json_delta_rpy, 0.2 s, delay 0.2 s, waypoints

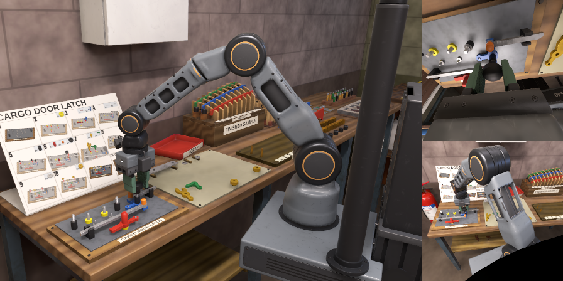R 515 141 83, 0 0 -100, -25 -97 0, 34. Base. Camera -83 941 562, 40 -86 -33, -90 -43 3

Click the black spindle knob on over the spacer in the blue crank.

{"arm": {"position": {"x": -0.2, "y": 0.0, "z": -12.5}, "rotation": {"roll": 0.4, "pitch": -0.1, "yaw": 0.3}, "grip": 0.00}}
